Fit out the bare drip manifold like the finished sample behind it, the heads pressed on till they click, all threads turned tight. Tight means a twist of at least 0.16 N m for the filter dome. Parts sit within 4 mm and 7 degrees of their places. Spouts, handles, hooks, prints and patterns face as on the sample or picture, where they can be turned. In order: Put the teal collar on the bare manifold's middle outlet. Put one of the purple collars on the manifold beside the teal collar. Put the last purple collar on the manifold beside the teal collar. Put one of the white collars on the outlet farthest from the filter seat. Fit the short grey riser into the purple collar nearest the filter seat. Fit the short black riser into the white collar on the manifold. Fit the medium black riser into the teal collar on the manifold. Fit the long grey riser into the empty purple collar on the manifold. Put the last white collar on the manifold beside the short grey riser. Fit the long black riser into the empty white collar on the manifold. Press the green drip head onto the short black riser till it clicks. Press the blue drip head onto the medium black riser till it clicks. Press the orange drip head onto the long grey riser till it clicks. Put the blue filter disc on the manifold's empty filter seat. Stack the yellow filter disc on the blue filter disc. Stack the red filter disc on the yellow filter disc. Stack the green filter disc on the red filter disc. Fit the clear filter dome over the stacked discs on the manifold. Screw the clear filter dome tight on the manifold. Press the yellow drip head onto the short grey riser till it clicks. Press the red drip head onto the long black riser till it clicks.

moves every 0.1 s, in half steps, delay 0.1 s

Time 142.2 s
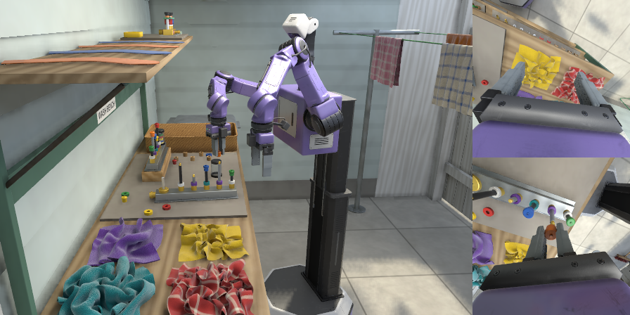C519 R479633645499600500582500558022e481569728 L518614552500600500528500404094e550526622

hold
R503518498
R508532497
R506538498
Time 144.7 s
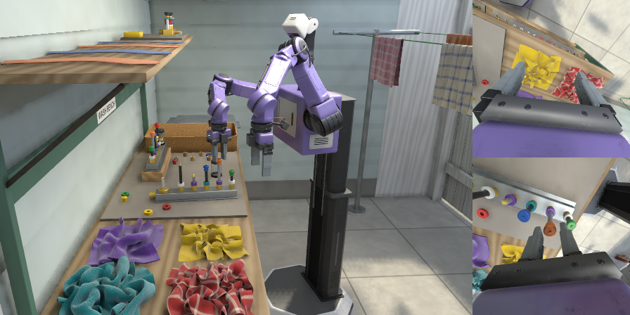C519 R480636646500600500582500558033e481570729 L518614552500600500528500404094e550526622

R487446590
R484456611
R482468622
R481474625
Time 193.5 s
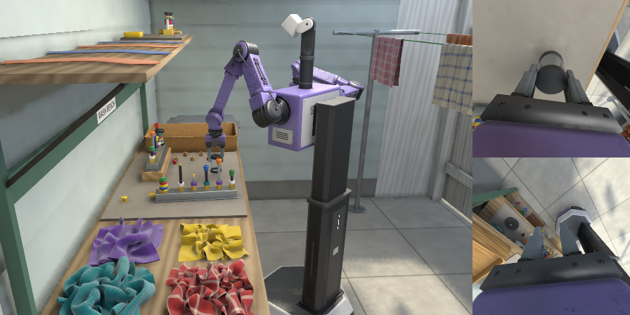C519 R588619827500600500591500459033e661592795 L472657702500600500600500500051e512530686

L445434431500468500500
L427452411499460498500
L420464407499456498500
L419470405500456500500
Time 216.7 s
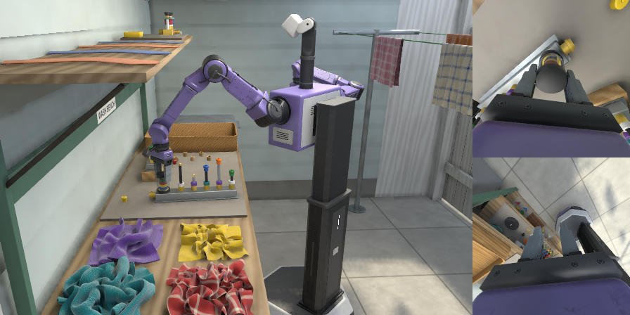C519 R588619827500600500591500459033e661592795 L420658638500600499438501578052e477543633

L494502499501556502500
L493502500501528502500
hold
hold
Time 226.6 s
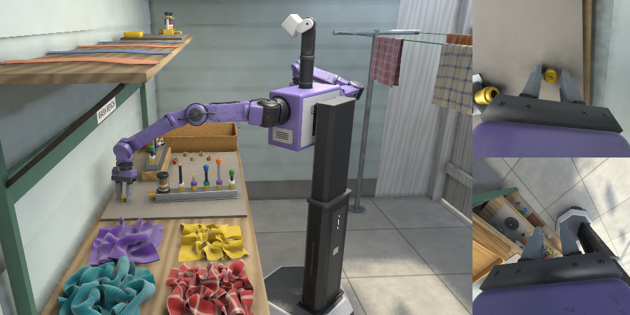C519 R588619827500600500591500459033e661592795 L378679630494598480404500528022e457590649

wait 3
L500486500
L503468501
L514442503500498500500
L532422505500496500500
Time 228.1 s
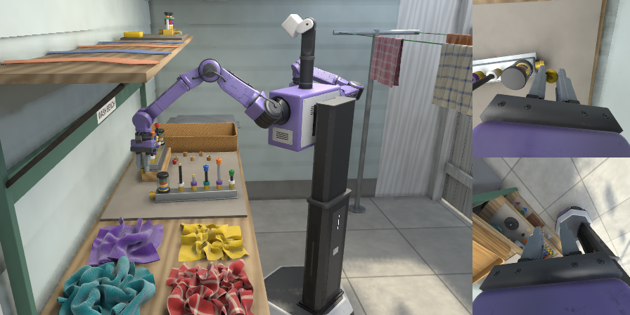C519 R588619827500600500591500459033e661592795 L405644634496598480401499516022e477540656

L609446517499484498500
L612454517499484498500
L614464516501484497500
L616476517501484497500
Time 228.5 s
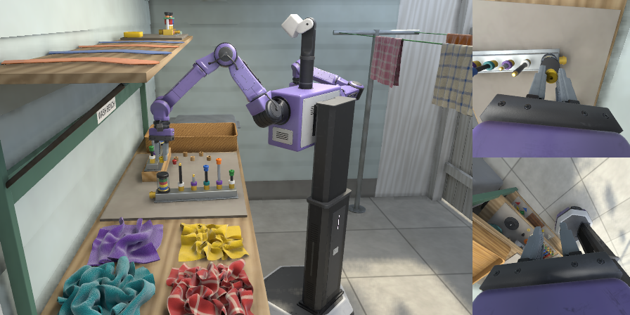C519 R588619827500600500591500459033e661592795 L425634637497598479400499507022e494528661

L616498517501484497500
L609522517501484497500
L588554514501488497500
L562574510499492498500
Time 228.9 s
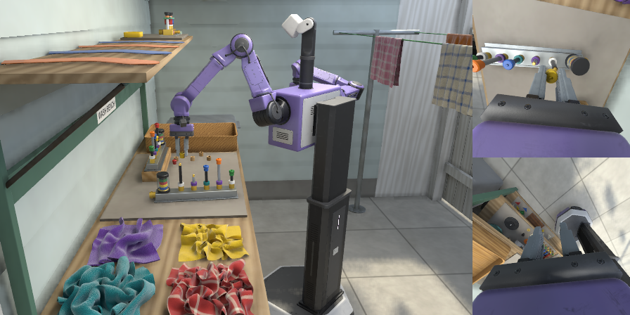C519 R588619827500600500591500459033e661592795 L446634640500598480400499496022e505523664

L532574505499496498500
L513556501
L503532501
hold
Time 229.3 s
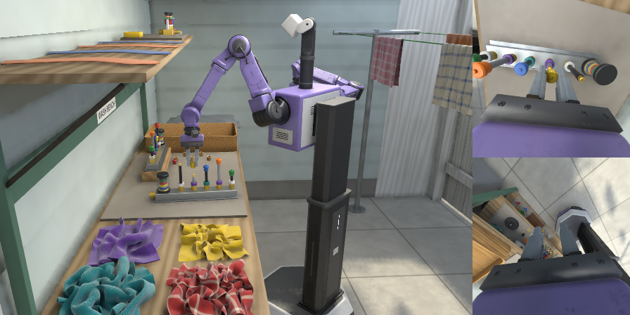C519 R588619827500600500591500459033e661592795 L452646641502598479400500494022e500526666

hold
hold
hold
hold
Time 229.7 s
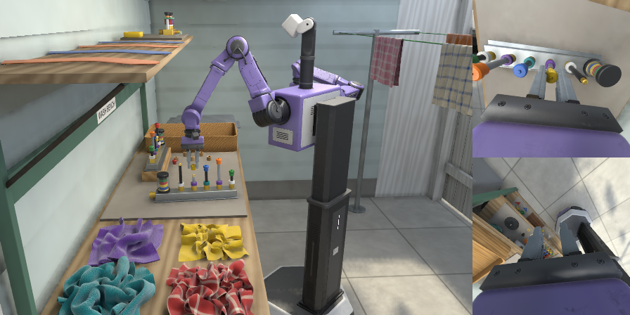C519 R588619827500600500591500459033e661592795 L452647642501598479400500494022e499526666

hold
L499502498
hold
hold
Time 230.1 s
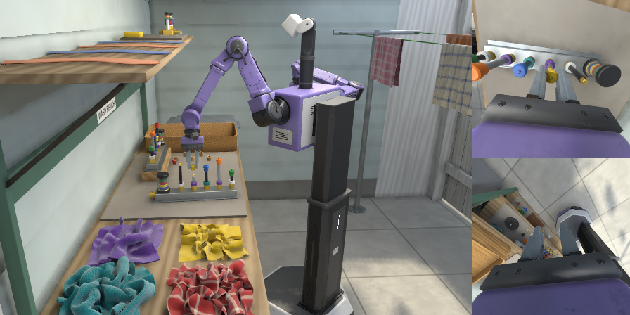C519 R588619827500600500591500459033e661592795 L452647641501598479400500494022e499526666

hold
L501516497
L502530496
L502536499
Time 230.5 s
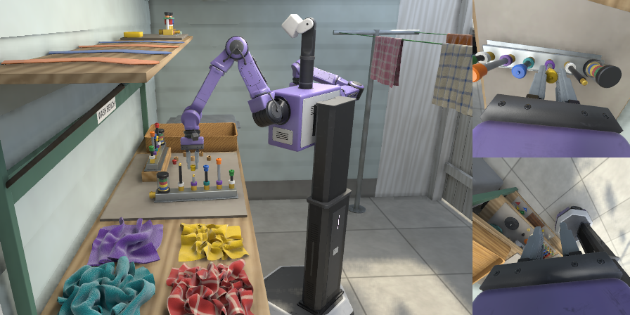C519 R588619827500600500591500459033e661592795 L452649641502598479400500494022e497527666

L500532500e477514505
L500528500e480512506
L502526499e481512503
L502530499e478514500
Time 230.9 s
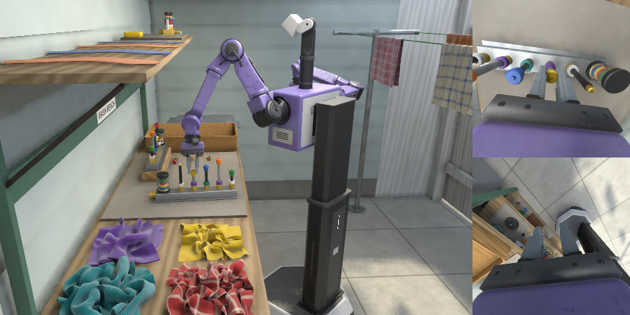C519 R588619827500600500591500459033e661592795 L452654641501598479400500494022e493529667

L501532497e477514498
L501530497e482512498
Le489508498
hold
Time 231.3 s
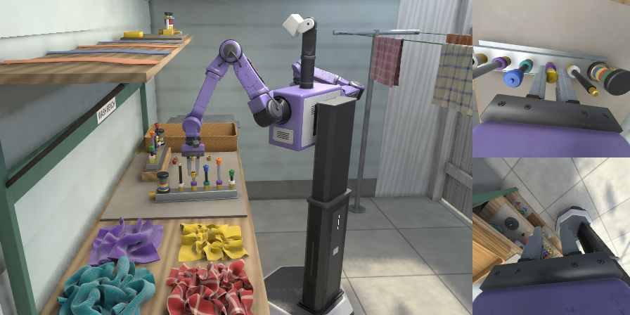C519 R589619827500600500591500459033e661592795 L452655641500598479400499494022e492530667

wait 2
L499512498
L500504500
hold
L500502500502500499511
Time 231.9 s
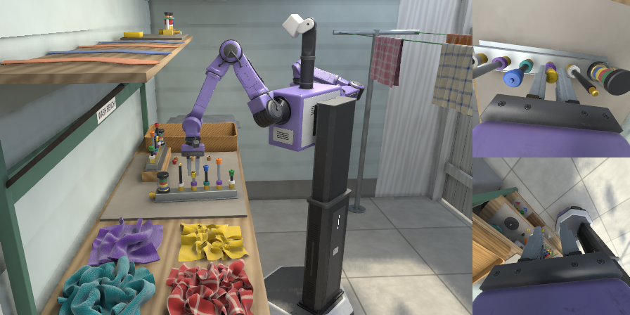C519 R588619827500600500591500459033e661592795 L452655641501598479400500494022e493530667

hold
hold
hold
L500500500
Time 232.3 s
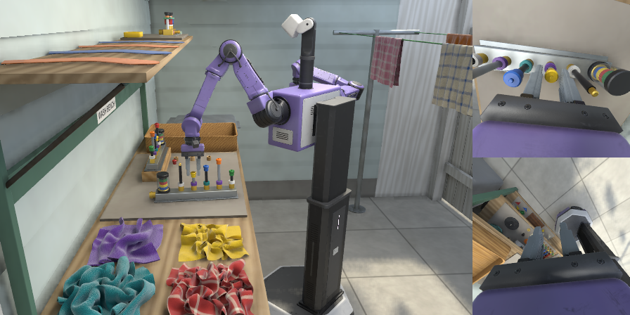C519 R588619827500600500591500459033e661592795 L452655641501598480400500494033e493530666

L500486500
L499468503498498501500
L497446517500492500500
L490434535500484500500e553480523
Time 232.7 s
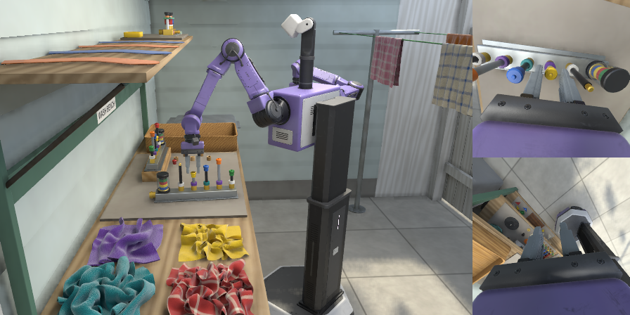C519 R588618827500600500591500459033e661592795 L452649642502598479400500492033e497527667

L479442562503474501500e541490533
L473464582504464499500e520504542
L469488595507460500500e500516543
L467502599507458500500e490522543
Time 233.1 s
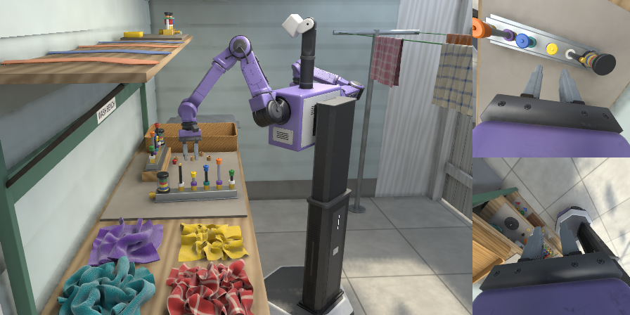C519 R588619827500600500591500459033e661592795 L447641656505598482404500472033e502527674

L468510597506458501500
L468514597507458503500
L468518597507458503500
L468522597507458503500
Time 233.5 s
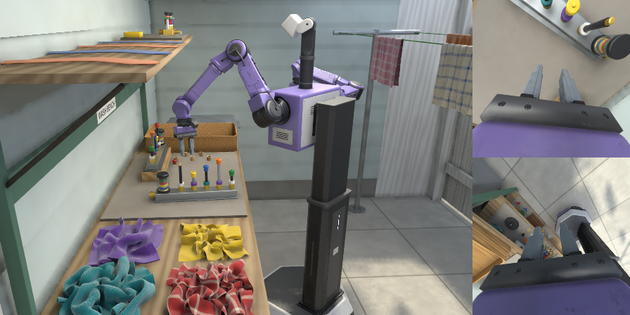C519 R588619827500600500591500459033e661592795 L441642674508599487415500447033e499532682

L467526596505458504500
L466528597505458504500
L466528597505460504500
L466530597506460506500e481546541
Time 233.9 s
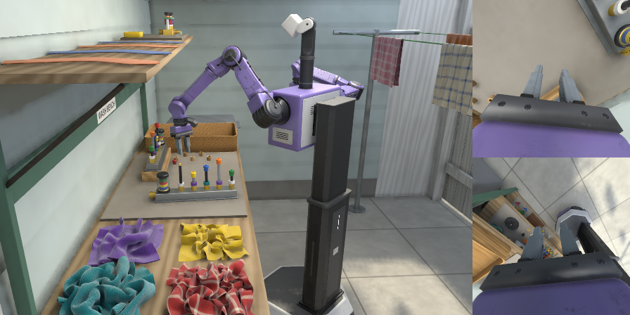C519 R588619827500600500591500459033e661592795 L435647692509599492432500427033e495540689

L467532596506458506500
L467534596504458507500
L466534597503458505500
L466536597504458507500
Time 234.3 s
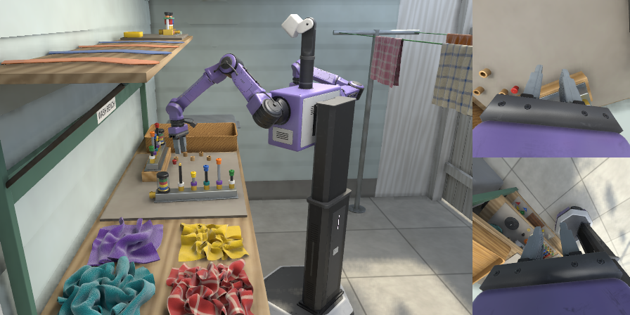C519 R588619827500600500591500459033e661592795 L429652710507600496454500411033e491549697

L464538595504458507500
L464540595503460508500
L464542595502460506500
L464544595502460506500
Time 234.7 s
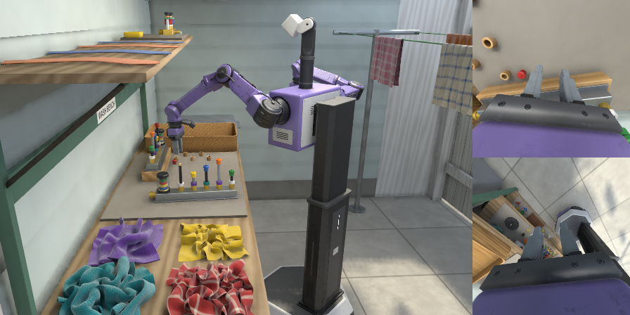C519 R588619827500600500591500459033e661592795 L422659728504600499479500402033e487562702

L464546588502460506500
L467546581503462508500
L474542563502472506500
L483534543502482503500
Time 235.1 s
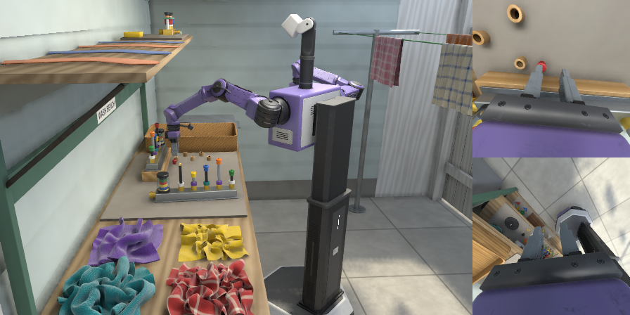C519 R588619827500600500591500459033e661592795 L417667743501600500502500400033e482579704

L489522519502490503500
hold
L497502499501500502500
hold
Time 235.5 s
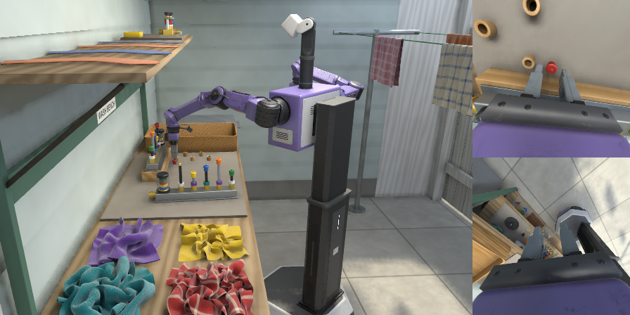C519 R588619827500600500591500459033e661592795 L415670746500600500507500400033e481584703

hold
L497514499
L494524499498500501500
L494538499
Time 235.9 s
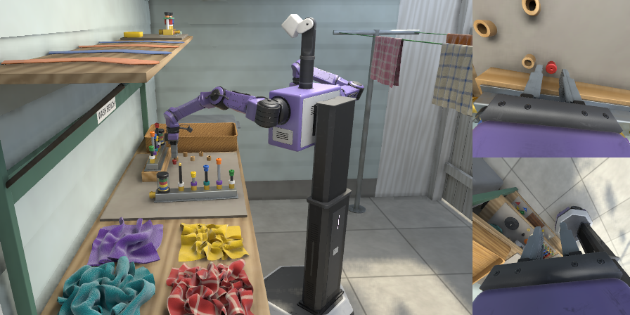C519 R588619827500600500591500459033e661592795 L415671746500600500506500400033e480586703

L496542498
L498542497
L499532498
L500520500
